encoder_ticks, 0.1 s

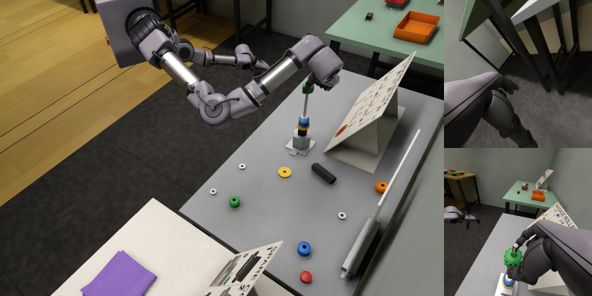R joints 30 62 89 94 -92 -3, 490 -486 1008, -20 38 -90, 93 36 -6, 20, tips 15 21 124, 22 68 126, 5 45 63, -12 43 56, -28 40 51. L joints 26 -16 47 -26 -38 18, 612 111 610, 0 0 -100, -100 0 0, 96, tips 15 12 123, 26 -105 124, 5 -106 125, -16 -106 122, -40 -102 103. Torso joints 371. Base. Camera -69 -1239 1705, 19 66 -73, 93 -37 -8
2391,2757,3065,3117,1001,2010,20,15,21,124,22,68,126,5,45,63,-12,43,56,-28,40,51,2342,1870,2578,1757,1618,2249,96,15,12,123,26,-105,124,5,-106,125,-16,-106,122,-40,-102,103,371,0,0,2048

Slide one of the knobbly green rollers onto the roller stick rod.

2324,2743,3056,3104,1059,1966,5,17,37,121,21,52,122,5,45,63,-12,43,56,-27,40,51,2342,1870,2577,1756,1618,2249,96,15,12,123,26,-105,124,5,-106,125,-16,-106,122,-40,-102,103,371,0,0,2048
